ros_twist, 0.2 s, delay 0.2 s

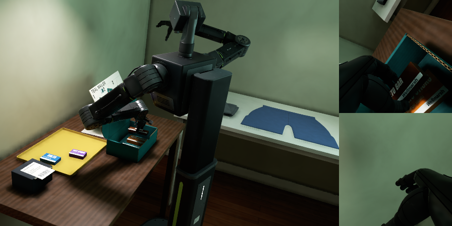R 489 -371 560, 64 0 -77, 77 0 64, 81, tips 13 -10 103, 18 89 104, 3 90 105, -11 90 102, -24 88 86. L 311 -51 84, 23 8 -97, -34 94 0, 30, tips 13 -17 105, 17 -59 105, 3 -59 105, -11 -58 102, -23 -55 92. Base. Camera -734 1162 913, 53 -75 -40, -77 -62 13

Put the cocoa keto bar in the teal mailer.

right_twist: {linear: {x: 0.000, y: 0.000, z: 0.000}, angular: {x: 0.00, y: 0.00, z: 0.00}}
right_gripper: {position: 0.081}
right_thumb: {thumb_x: 0.000, thumb_y: 0.000, thumb_z: 0.000}
right_index: {index_x: 0.000, index_y: 0.000, index_z: 0.000}
right_middle: {middle_x: 0.000, middle_y: 0.000, middle_z: 0.000}
right_ring: {ring_x: 0.000, ring_y: 0.000, ring_z: 0.000}
right_little: {little_x: 0.000, little_y: 0.000, little_z: 0.000}
left_twist: {linear: {x: 0.001, y: -0.003, z: -0.089}, angular: {x: 0.00, y: 0.00, z: -0.09}}
left_gripper: {position: 0.015}
left_thumb: {thumb_x: 0.000, thumb_y: 0.005, thumb_z: 0.000}
left_index: {index_x: 0.000, index_y: 0.000, index_z: 0.000}
left_middle: {middle_x: 0.000, middle_y: 0.000, middle_z: 0.000}
left_ring: {ring_x: 0.000, ring_y: 0.000, ring_z: 0.000}
left_little: {little_x: 0.000, little_y: 0.000, little_z: 0.000}
cmd_vel: {linear: {x: 0.000, y: 0.000}, angular: {z: 0.00}}
